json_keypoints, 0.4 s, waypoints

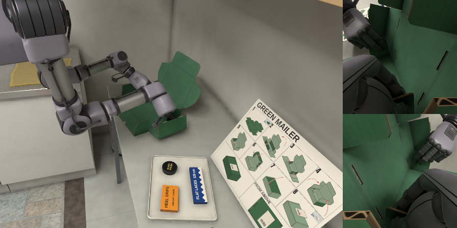R 502 -105 42, 63 1 -77, -2 100 0, 0, tips 14 38 124, 21 50 125, 5 50 124, -12 43 56, -28 40 51. L 499 114 42, 63 1 -77, -1 100 1, 0, tips 15 -38 124, 21 -50 124, 5 -50 124, -12 -43 55, -28 -40 51. Base. Camera -20 -855 722, 46 66 -59, 85 -53 7
{"right": {"points": [426.5, -106.4, 134.9, 502.6, -114.8, 42.0, 502.2, -94.8, 42.1], "thumb": [14.1, 38.1, 123.5], "index": [20.6, 49.7, 124.7], "middle": [5.0, 49.7, 124.1], "ring": [-11.8, 42.7, 55.7], "little": [-27.8, 40.5, 50.5]}, "left": {"points": [422.4, 112.9, 134.9, 498.5, 124.2, 42.2, 498.7, 104.2, 42.1], "thumb": [14.5, -38.3, 123.6], "index": [20.7, -50.0, 124.1], "middle": [5.0, -49.7, 123.7], "ring": [-11.8, -42.9, 55.5], "little": [-27.8, -40.4, 50.7]}, "base": [0.0, 0.0, 0.000]}

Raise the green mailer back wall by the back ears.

{"right": {"points": [426.6, -106.9, 124.2, 487.0, -116.0, 20.4, 486.8, -95.6, 20.5], "thumb": [22.5, 74.3, 103.5], "index": [18.8, 32.2, 115.7], "middle": [5.0, 31.9, 113.3], "ring": [-11.7, 42.8, 55.6], "little": [-27.6, 40.5, 50.5]}, "left": {"points": [423.4, 113.3, 124.1, 483.6, 124.5, 20.4, 483.9, 104.5, 20.3], "thumb": [22.3, -73.9, 104.3], "index": [19.7, -35.1, 116.6], "middle": [5.0, -30.3, 111.5], "ring": [-11.6, -42.1, 56.1], "little": [-27.6, -40.5, 50.7]}, "base": [-0.1, 0.0, 0.000]}
